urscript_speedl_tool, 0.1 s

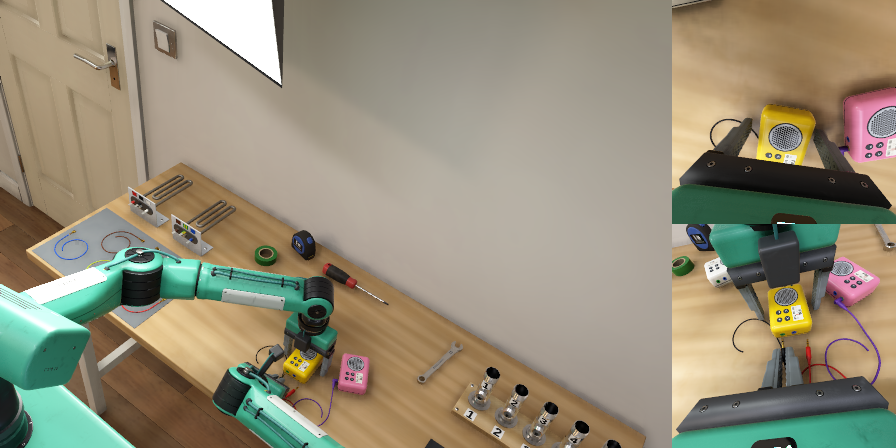R 16 1185 804, 37 69 62, 85 0 -52, 6. L 80 1196 876, -2 100 -4, 86 0 -52, 91. Camera 1213, 8 66 75, 99 -13 0

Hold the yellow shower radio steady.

speedl(in_tool([0.000, 0.000, 0.000, 0.00, 0.00, 0.00]), a=5) # right
rq_move(255) # right
speedl(in_tool([0.000, 0.002, -0.007, 0.00, 0.00, 0.00]), a=5) # left
rq_move(137) # left
